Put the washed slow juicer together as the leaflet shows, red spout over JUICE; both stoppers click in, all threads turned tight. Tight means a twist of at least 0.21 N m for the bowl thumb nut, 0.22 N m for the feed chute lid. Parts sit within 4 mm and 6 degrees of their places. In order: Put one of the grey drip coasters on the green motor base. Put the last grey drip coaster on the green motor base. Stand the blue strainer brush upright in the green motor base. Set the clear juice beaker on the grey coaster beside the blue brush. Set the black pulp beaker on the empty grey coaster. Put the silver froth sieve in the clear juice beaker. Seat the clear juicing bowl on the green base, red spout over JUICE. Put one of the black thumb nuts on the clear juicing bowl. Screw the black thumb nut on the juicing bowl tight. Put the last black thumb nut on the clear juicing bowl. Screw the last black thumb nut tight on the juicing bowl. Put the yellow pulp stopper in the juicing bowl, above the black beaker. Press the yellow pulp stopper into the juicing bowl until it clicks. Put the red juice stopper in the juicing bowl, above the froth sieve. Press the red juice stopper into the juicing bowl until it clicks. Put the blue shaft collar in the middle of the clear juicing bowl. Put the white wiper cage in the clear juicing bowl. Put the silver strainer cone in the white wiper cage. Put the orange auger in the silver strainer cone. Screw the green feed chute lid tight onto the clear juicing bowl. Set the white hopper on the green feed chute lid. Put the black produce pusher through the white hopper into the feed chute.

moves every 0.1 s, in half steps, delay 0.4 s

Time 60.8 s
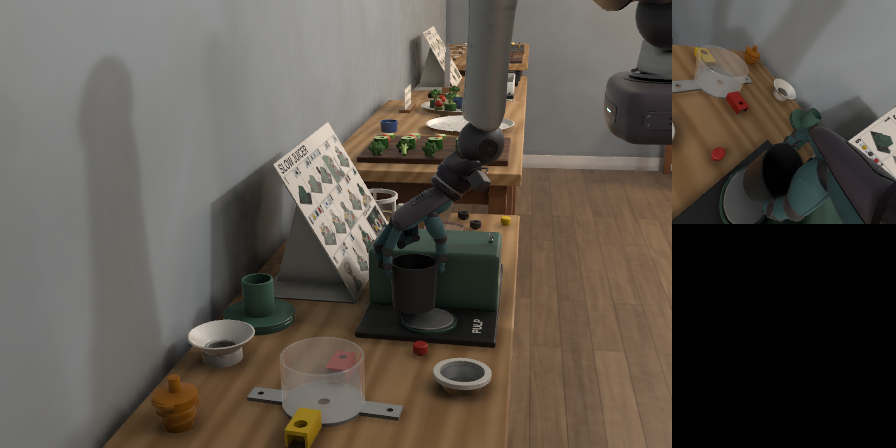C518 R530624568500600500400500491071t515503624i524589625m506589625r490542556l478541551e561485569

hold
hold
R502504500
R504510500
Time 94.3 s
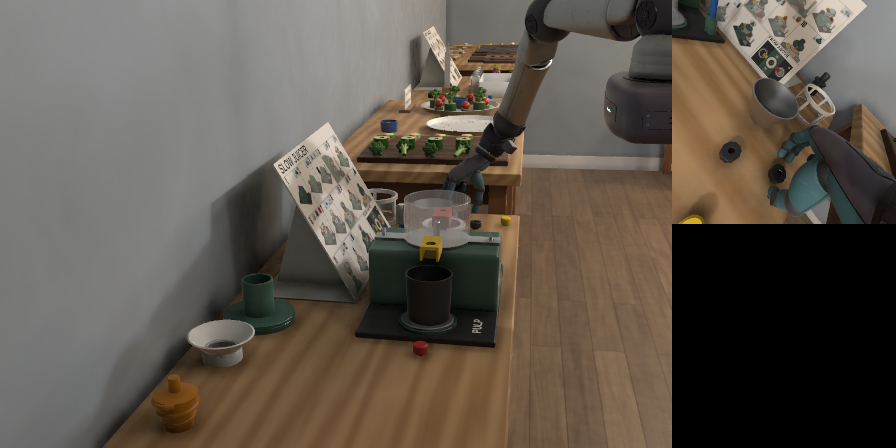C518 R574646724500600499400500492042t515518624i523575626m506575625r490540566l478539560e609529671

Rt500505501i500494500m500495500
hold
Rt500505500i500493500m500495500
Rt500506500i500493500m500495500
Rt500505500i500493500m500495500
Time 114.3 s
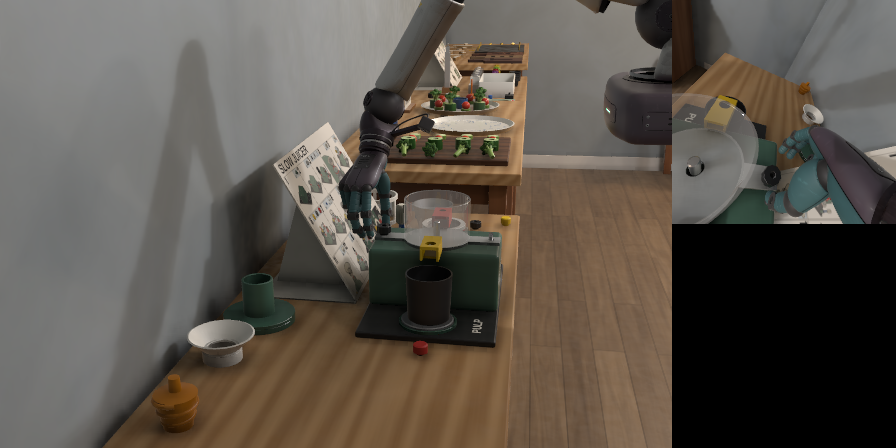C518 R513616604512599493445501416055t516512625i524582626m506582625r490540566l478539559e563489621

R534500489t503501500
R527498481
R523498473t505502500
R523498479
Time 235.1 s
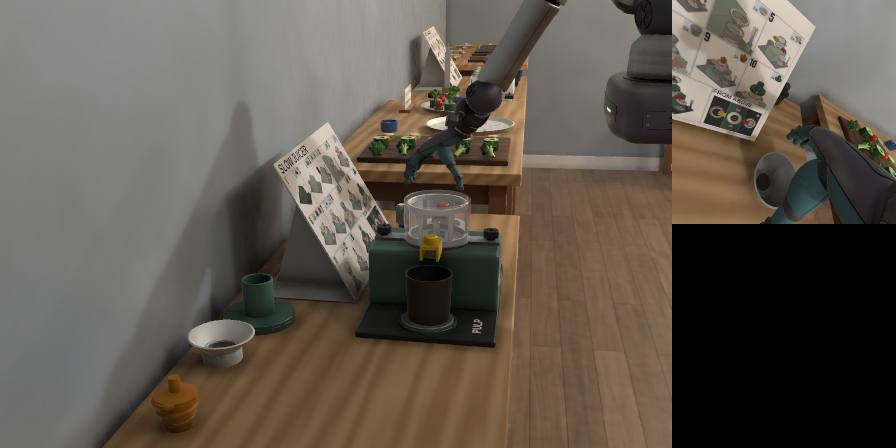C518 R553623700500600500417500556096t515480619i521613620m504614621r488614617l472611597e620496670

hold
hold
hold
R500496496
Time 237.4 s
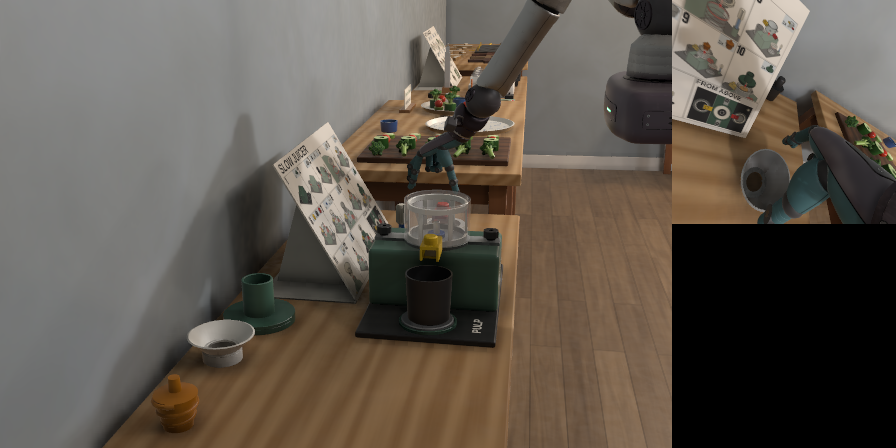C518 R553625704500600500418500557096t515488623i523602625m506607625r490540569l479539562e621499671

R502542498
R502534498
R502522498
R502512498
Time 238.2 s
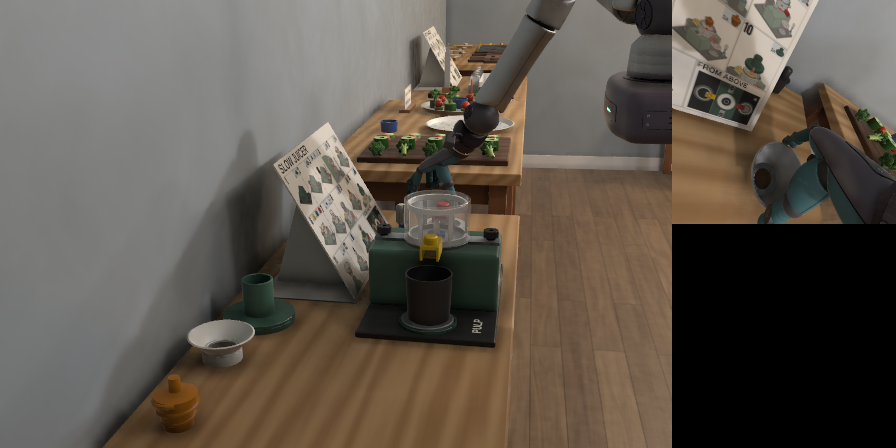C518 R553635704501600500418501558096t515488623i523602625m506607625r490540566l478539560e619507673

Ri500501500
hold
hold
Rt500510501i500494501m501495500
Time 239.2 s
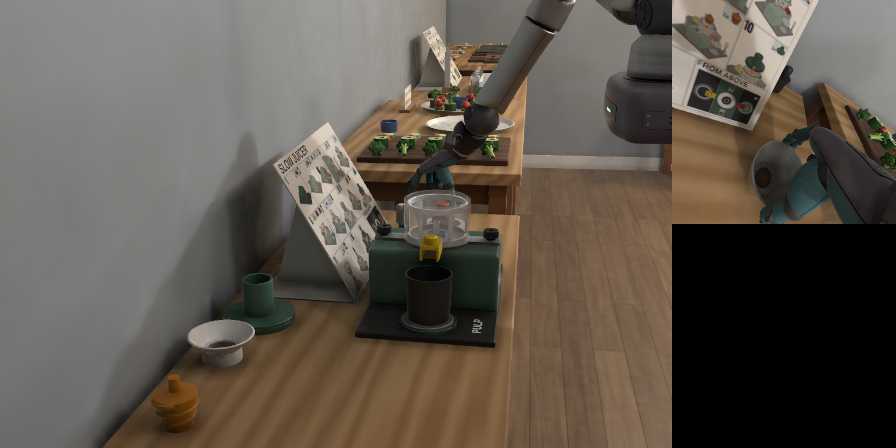C518 R553635704501600500418501558092t515495624i524601625m507602625r490540566l478539560e619508673

Rt500517502i500492502m500496501r500500497l501500497
Rt500520502i499490502m500493501l501501497
Rt500518502i499489502r500500497
Rt501517501m500492500r500500497l501500497
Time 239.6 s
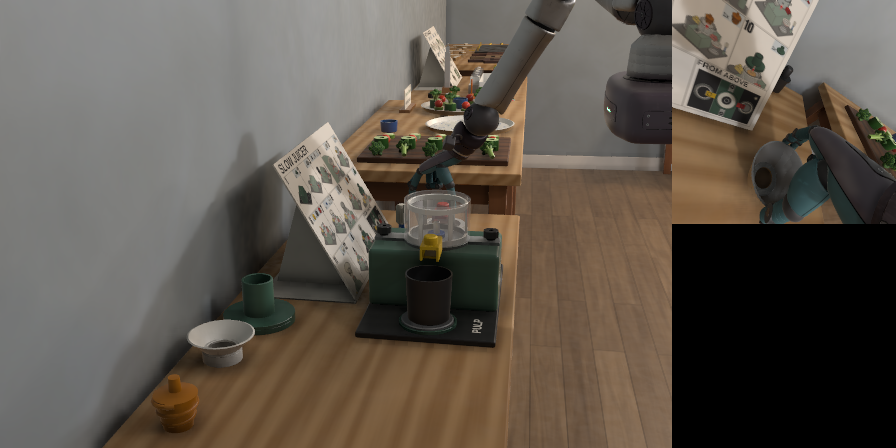C518 R553635704501600500418501558091t515494624i524601625m506600625r490540566l478539560e619508673

Rr500500497l500500498
R500482488500498502500r500500497l500500498
R497456470500492502500t501518501m500493500r500500497l500500498
R496428446500486500500
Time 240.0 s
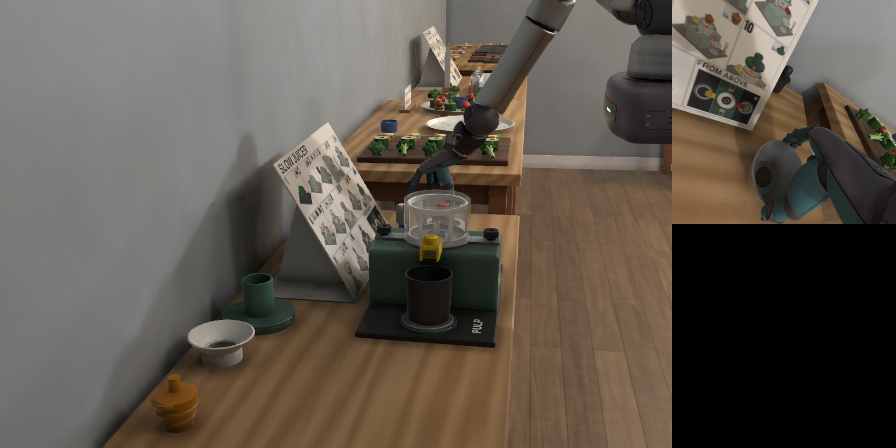C518 R553635704501600500418501558089t515497624i524601625m506600626r490540563l479540557e619508673

R494410420500480500500r500501497l500501498
R491402402500478500500
R489400392500476500500
R491400388500474500500r499501499l500501499
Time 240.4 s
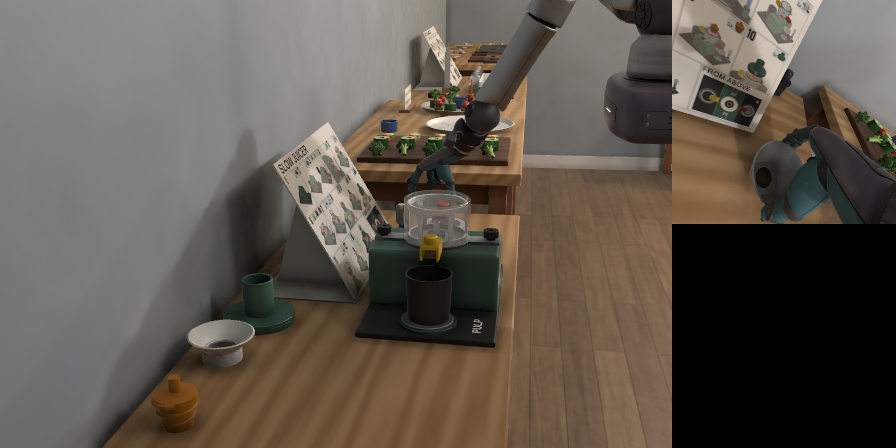C518 R553632702500600500417500556088t515497624i524600625m506600625r490540559l479540554e620506673

R490400386500474500500
R490400386500474500500
R490402386500472500500t502518501r500502499l500501499
R488408384498472500500
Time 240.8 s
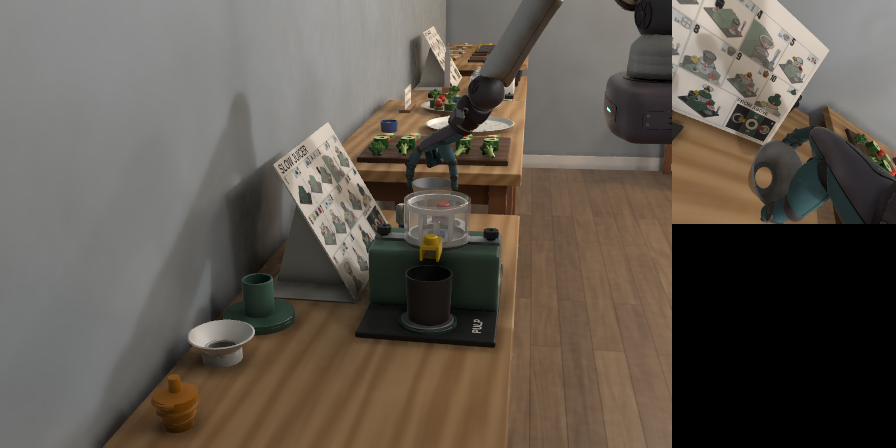C518 R551617687500600501411500546088t515497624i524600625m506600625r490541557l478541552e621491668

R490414380498470500500
R488422374498470500500
R490430370500470500500
R488438364500468500500
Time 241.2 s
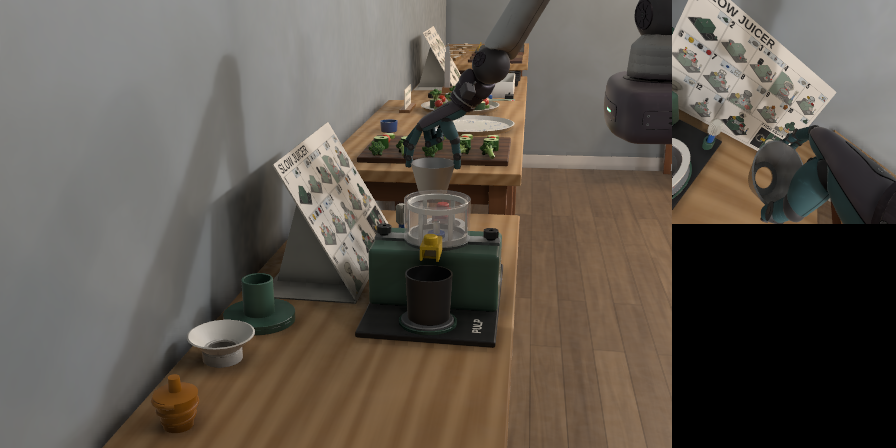C518 R549601669500600501405500532088t515497624i524600625m506600625r490542556l478542551e621475660

R488448360500468500500
R488458358498466500500
R488466356498466500500e475470455
R488472356500464500500e469476455
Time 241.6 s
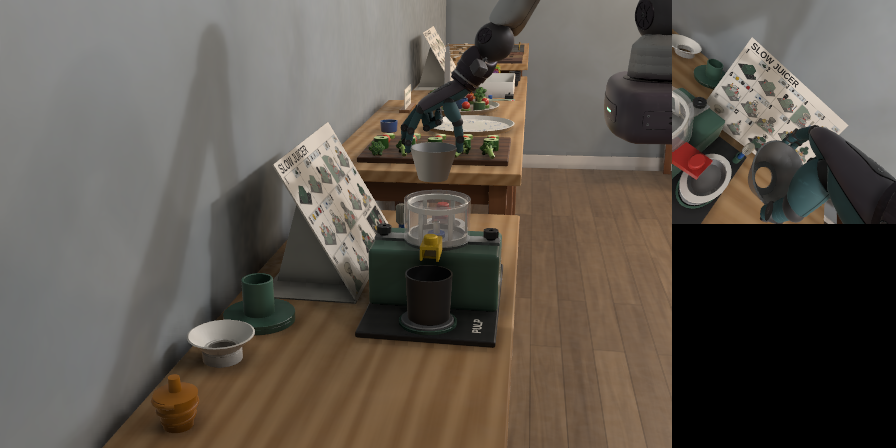C518 R547589649500600501401500516088t516497624i524600625m506600625r490543556l478542551e622463650

R487476354500466500500
R488490360500466500500t500518502
R488510368500468500500
R493538398498476500500
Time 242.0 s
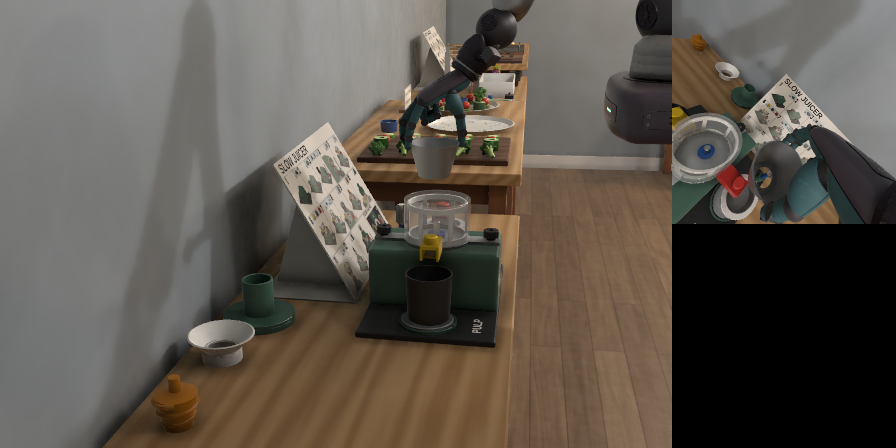C518 R545582627500600500400500497088t516497624i524600625m506600625r490543556l478542551e618456641

R496566438498486500500
R501568472
R502548492500498500500
hold
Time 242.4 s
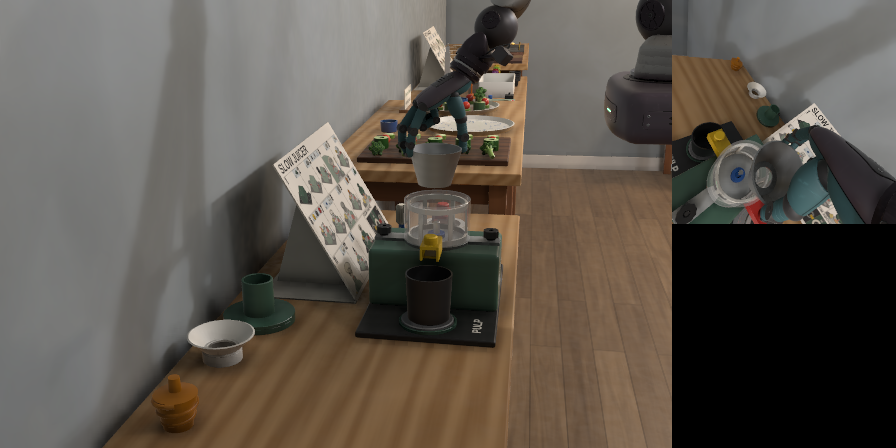C518 R542581605500600501402500479088t515496624i524600625m506600625r490543556l478542551e611453634

hold
hold
hold
hold
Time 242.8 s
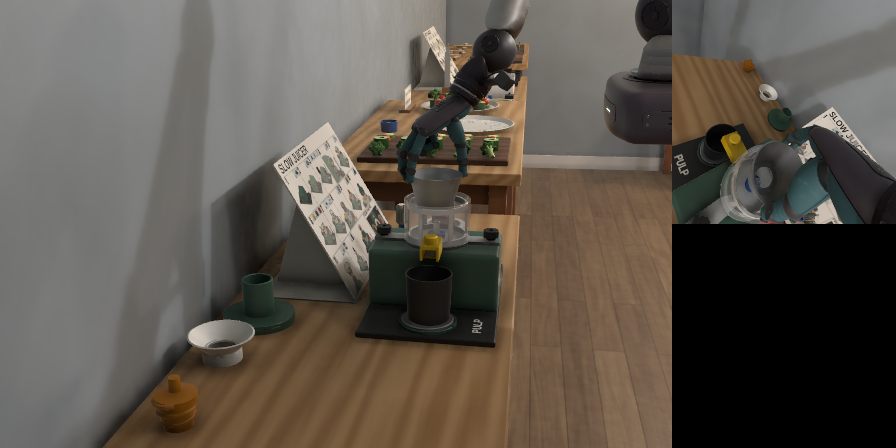C518 R542591599500600500403500475088t515496624i524600625m506600625r490543556l478542551e599461637

hold
R502500502
R502500504
hold
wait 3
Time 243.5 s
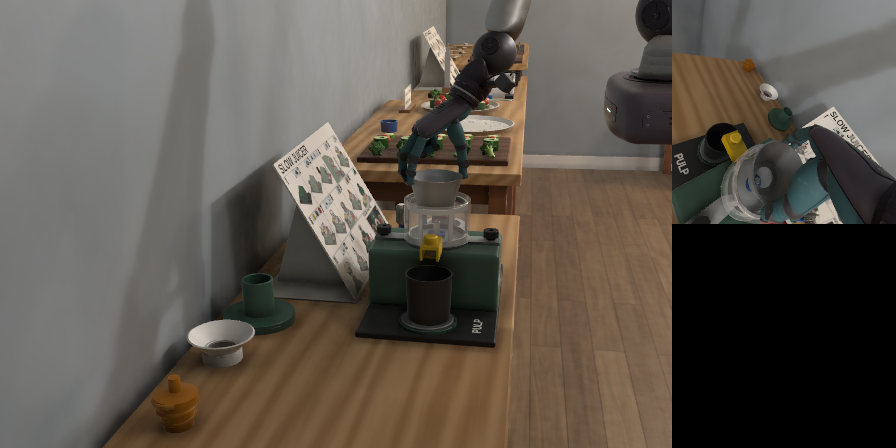C518 R542591599500600500403500475088t515496624i524600625m506600625r490543556l478542551e598462637

R504512500498500498500
R506524500
R506524500
R506516500500500498500
R504516500
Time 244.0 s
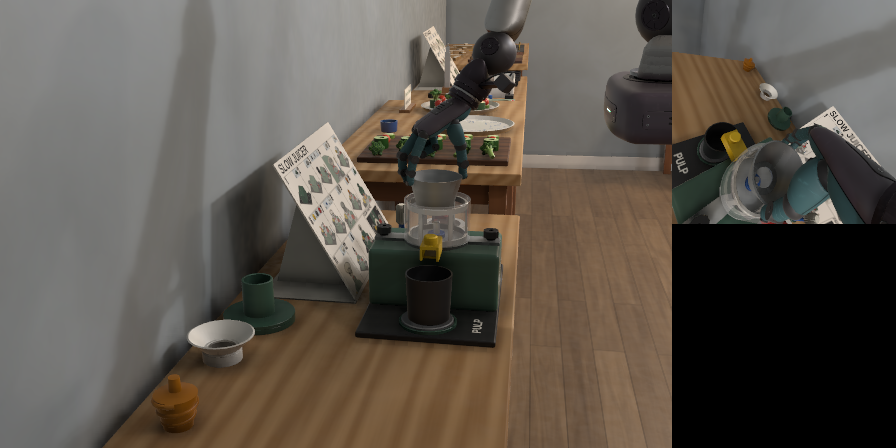C518 R542591600500600500403500475088t515496624i524600625m506600625r490543556l478542551e598462637

R504522500
R502524500
R502520500
hold
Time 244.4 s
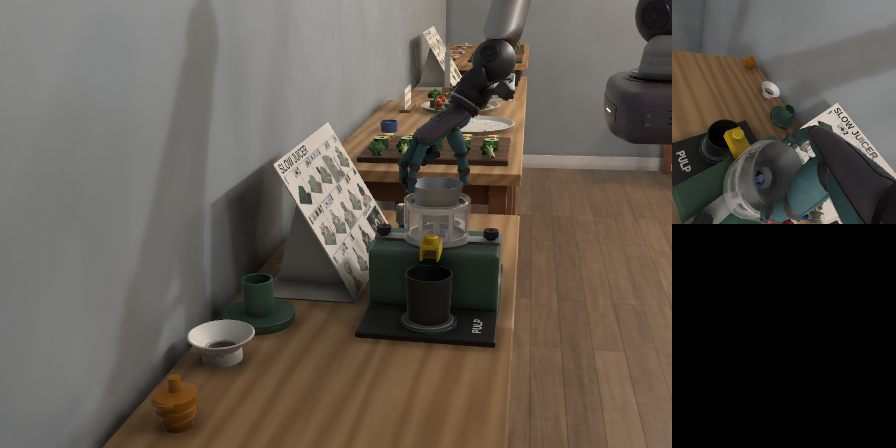C518 R543595600501600500403501475088t515496624i524600625m506600625r490543556l478542551e596465639

hold
hold
hold
Rt500509501i499495501m500497500
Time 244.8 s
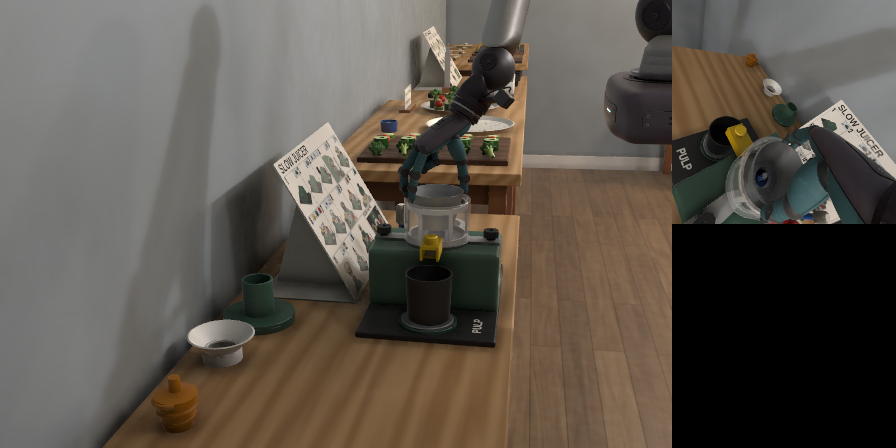C518 R543599600502600500403502475088t515496624i524600625m506600625r490543556l478542551e594468641

Rt499500500i500499500m500499500
Rt500498500i500502500m500502500
Rt500496500i500503500m500504500
Rt501493499i500505500m500507500r500499502l500499501
Ri500504499m500508500r500497503l501498505
R500500500t500497499m500508500r500498506l500499503
Rm500509499r500499504l501498505
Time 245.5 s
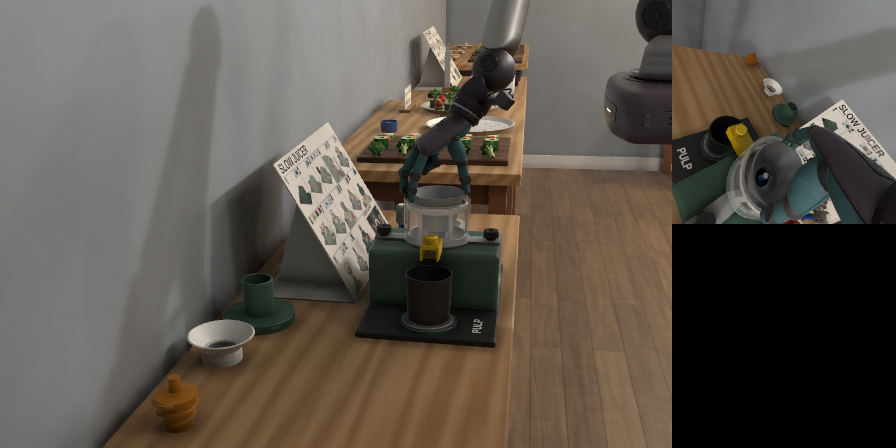C518 R543599600502600500403502475092t515494624i524602625m506600625r490543556l478542551e593469641

Ri500501500m500510499l500500503
Rm500511498r500500502l500500503
Rr500500502l500500502
Ri500501500m500512498r500500502
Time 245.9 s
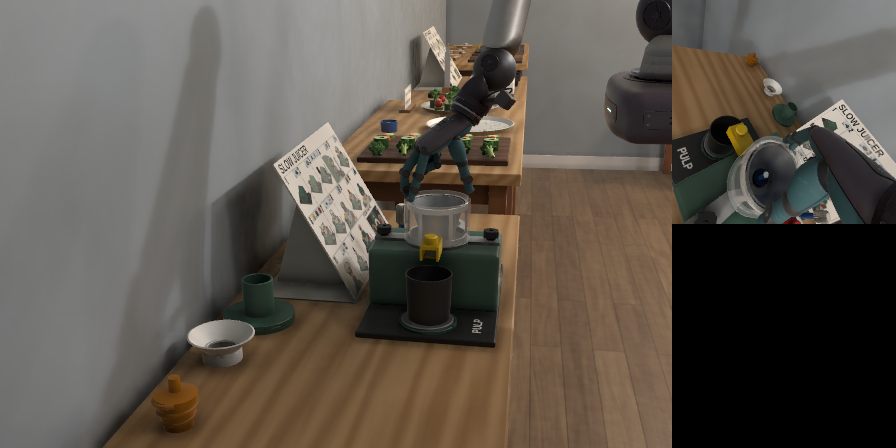C518 R543599600502600500403502475096t515488623i524604625m506602626r490540560l478541554e594468641

Rm500513498r500500502
Rm500514497r500500502l501500501
Rr500500502
Rm500515497
Rm500515496l500499501
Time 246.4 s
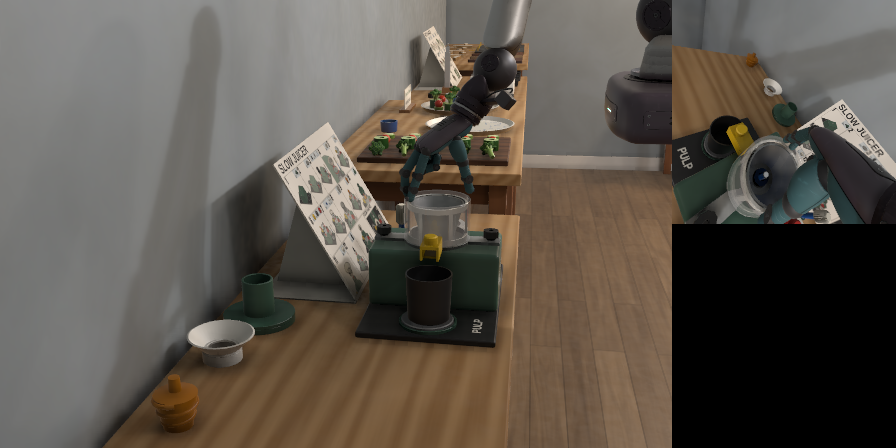C518 R543599600502600500403501475096t515488623i524606624m506602626r490541564l478540558e594469641

Rm500516496
hold
Rm500517496
hold
Rm501517496
Rm501518495
hold
Rm500518495
Rm500518495
hold
Rm499519496
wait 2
Rm499519495
hold
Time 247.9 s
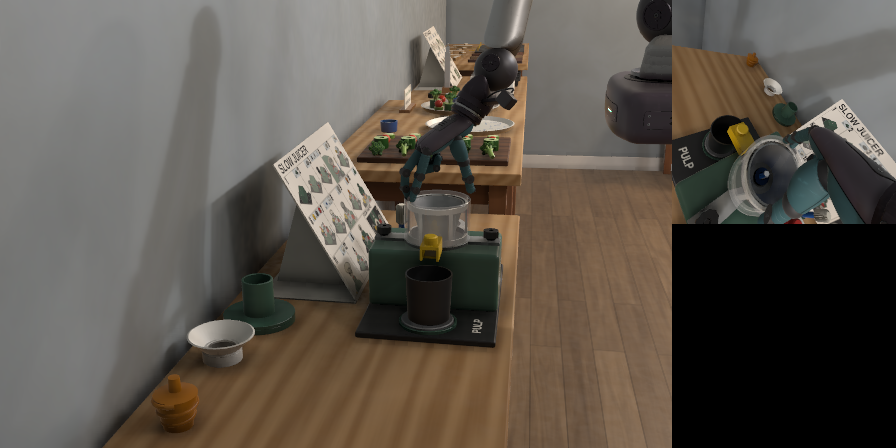C518 R544599600502600500403502475096t515488623i524604625m507605625r490540566l479539560e594469641

hold
hold
hold
Rm499520494
hold
hold
hold
hold
hold
hold
Rm500521494
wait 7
R492490500m499522493
R492472500
R492454500
R500442498m500489503
R504448500m501481506
R506466500m501482505
R504484500
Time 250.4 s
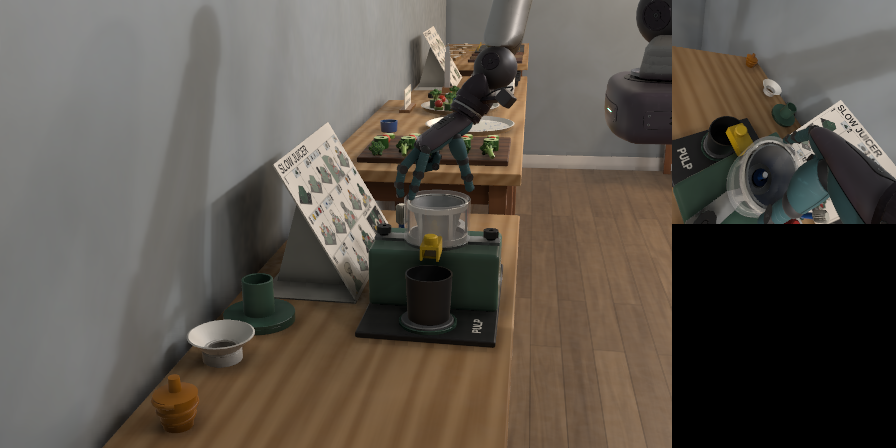C518 R543597600501600500403501475096t515488623i524604625m506623621r490540566l479539560e594467640

Rm500497501
hold
hold
hold
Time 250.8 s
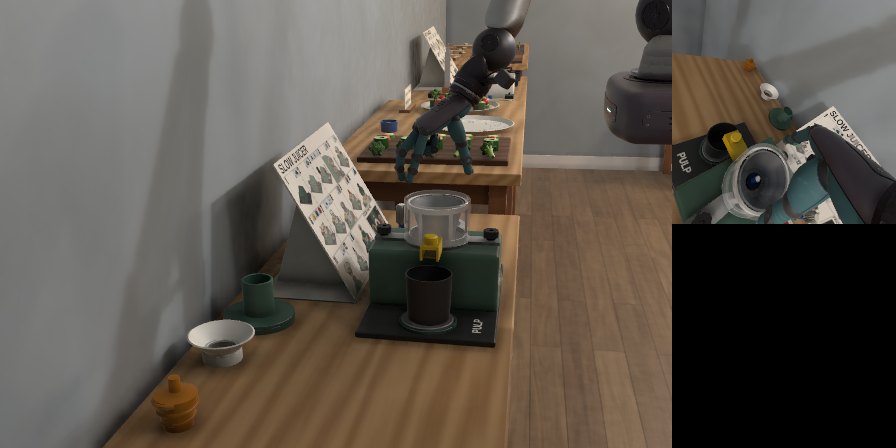C518 R543590599502600500403502475096t515488623i524604625m506610624r490540566l479539560e600460636

B500501500
B503508500
B507519500
B511533500
B515544500
B518553500
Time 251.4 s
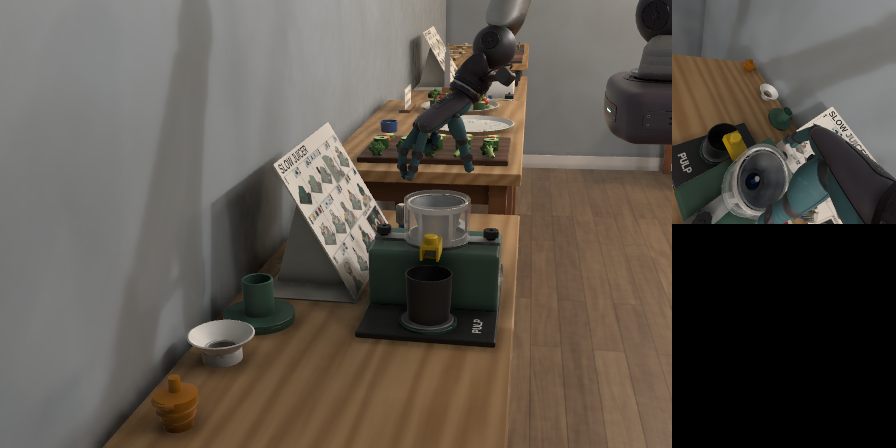C518 R543589599502600500403502475096t515488623i524604625m506607625r490540566l479539560e600459635

B521558500
B521561500
B521560500
B519556500
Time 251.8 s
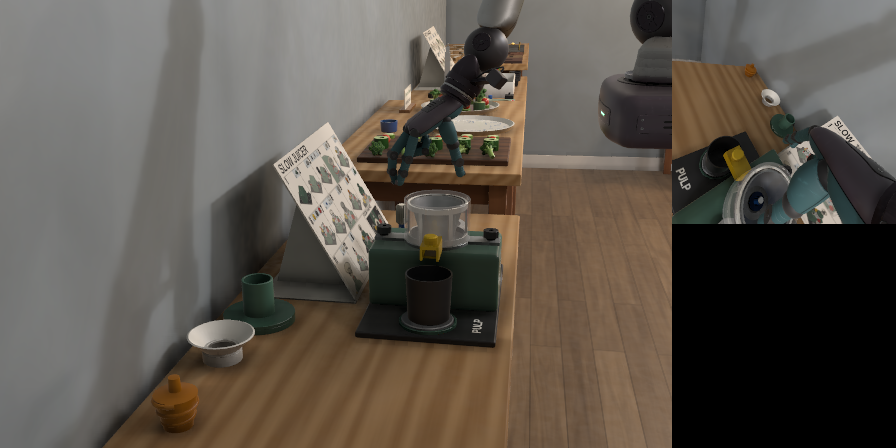C518 R536589589502600500403501475096t515488623i524604625m506607625r490540566l479539560e593459625

B517549500
B513539500
B510528500
B505515500
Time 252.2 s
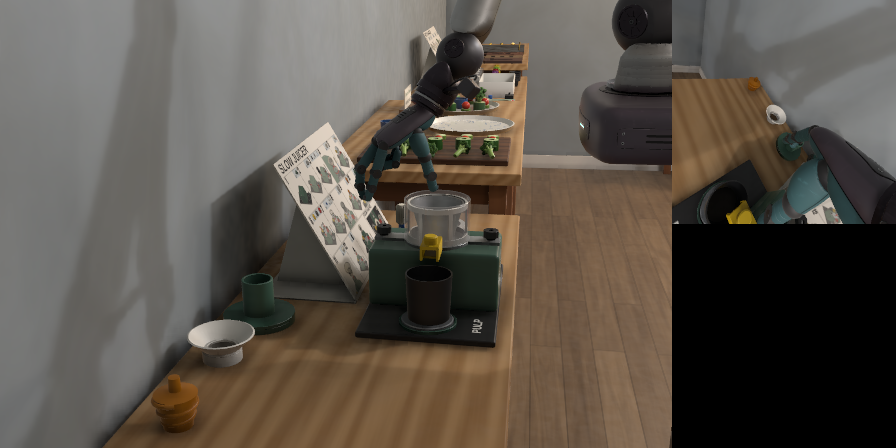C518 R521589566502600500403502475096t515488623i524604625m506607625r490540566l479539560e579459603

hold
hold
hold
hold
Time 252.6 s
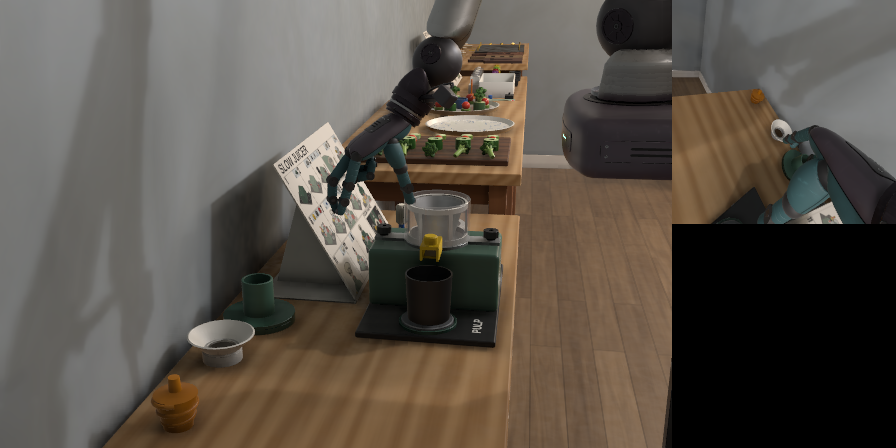C518 R511589550502600500403502475096t515488623i524604625m506607625r490540566l479539560e569459587

hold
hold
hold
hold
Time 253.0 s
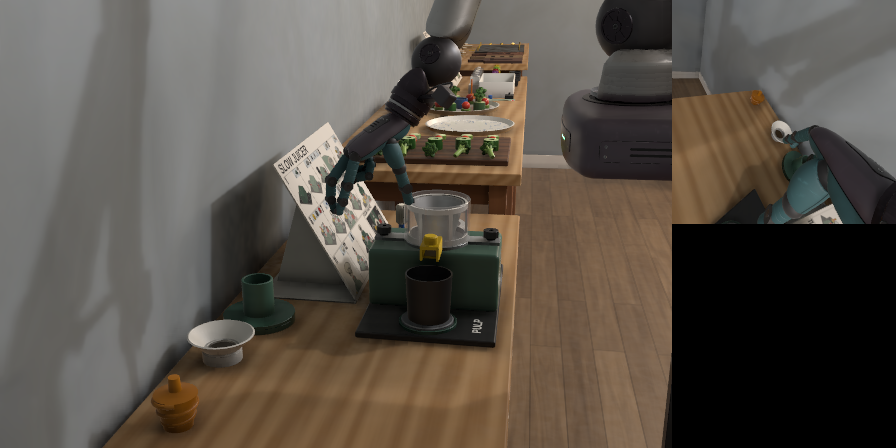C518 R511589550502600500403502475096t515488623i524604625m506607625r490540566l479539560e569459586

hold
hold
hold
R477512481500496500500t500516501i500488500m500488500
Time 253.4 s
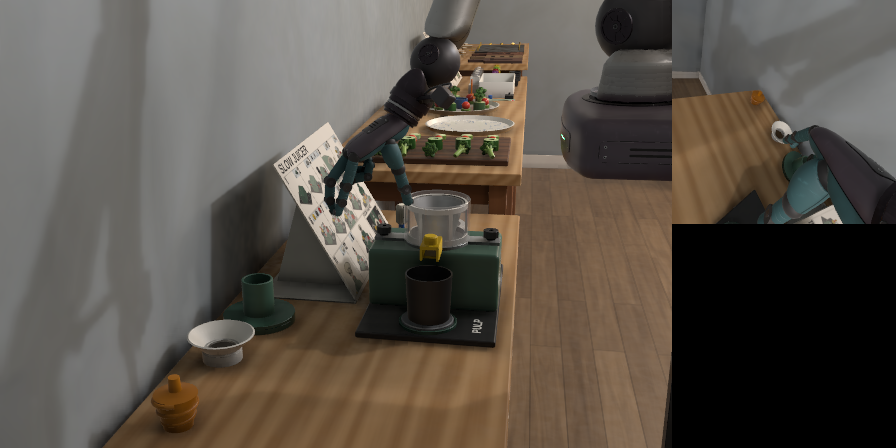C518 R511589550502600500403502475096t515488623i524604625m506607625r490540566l479539560e568459586

R451526462500492500500
R422540440500488500500t500515501i500489500m500488500
R408546429500488502500t500512500i500489500m500488500
R402550423500486502500t500514500i500487500m500488500
R399550421500486502500t500514500i500488500m500488500
R399550419500484502500t500511500i500488500m500488500
